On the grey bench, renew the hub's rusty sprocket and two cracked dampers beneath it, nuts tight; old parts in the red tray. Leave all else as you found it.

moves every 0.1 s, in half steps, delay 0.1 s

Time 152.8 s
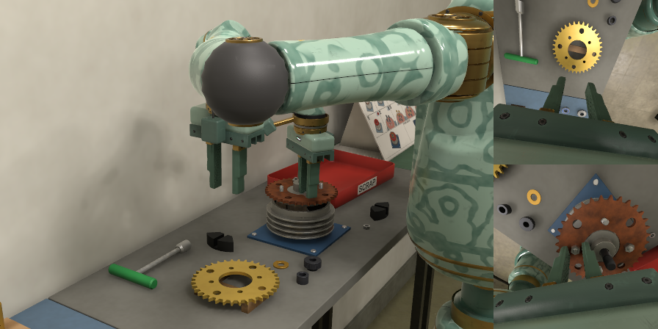C518 R529611546499600500471500596021e571550605 L492587491500600501582501443034e499529418

R500500500498620500500
R502498500498618500500e495478503
R502498500500618500500
R502500500500592500488
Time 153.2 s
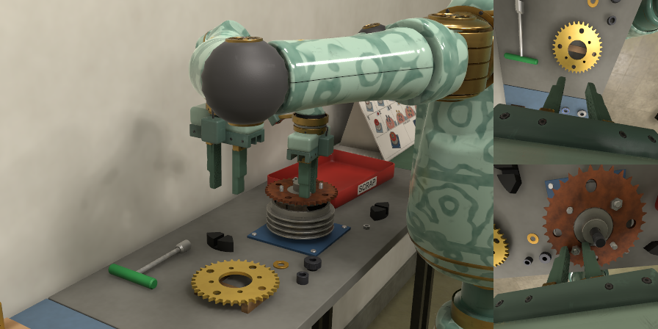C518 R529611546499600500555501583021e570545606 L492587491500600501582501443034e499529418

R500498500500546500500
hold
R502498500500502500500
R502498500500474500497
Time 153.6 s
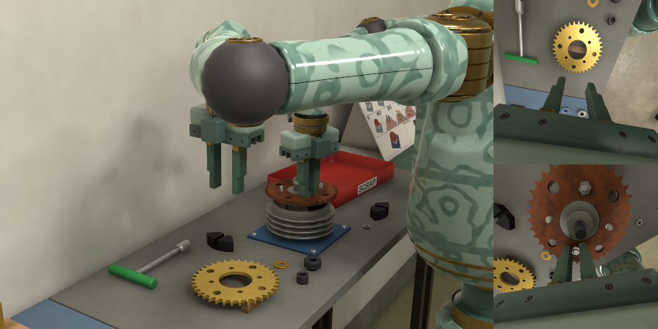C518 R529611546499600500584501554012e569542606 L492587491500600502582501443034e499529418

R502498500500428500497
R502498500500394500505e508528501
R500498500500382500500
R500498500500380500500
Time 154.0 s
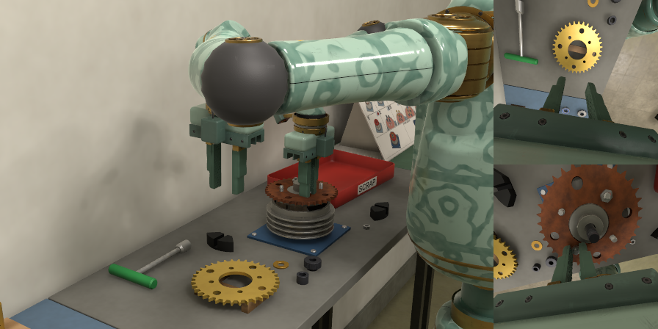C518 R529611546499600500553501585012e570545606 L492587491500600502582501443034e499529418

R502498500500380500500
R502500500500382500500e509528497
R502500500502382502500
R502500500500382502500
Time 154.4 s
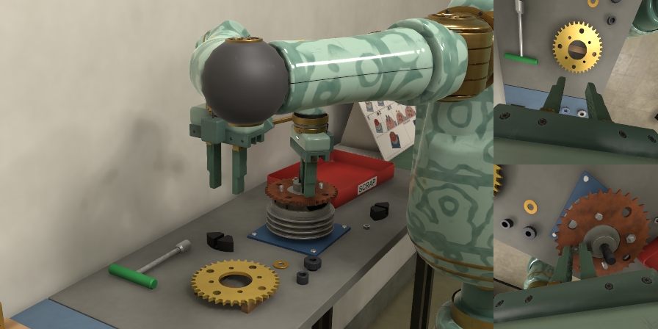C518 R529610546499600500469500595012e572551605 L492587491500600502582501443034e499529418

R502498500500380500500e507526495
R502498500502380500500
R502500500502380500500
R500500500500382500500
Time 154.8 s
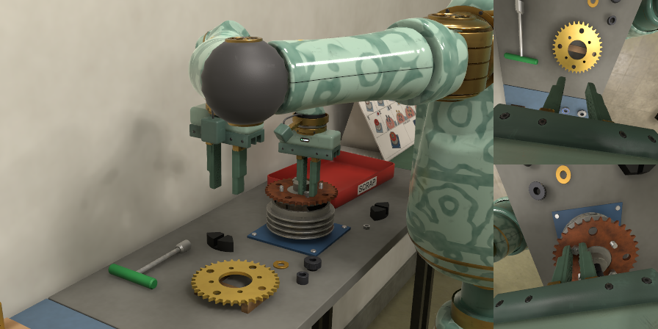C518 R529610546499600500412499547012e573556604 L492587491500600501582501443034e499529418

R502498500500382500500e507528493
R502498500500382502500
R502500500500382502500
R502500500500382500500
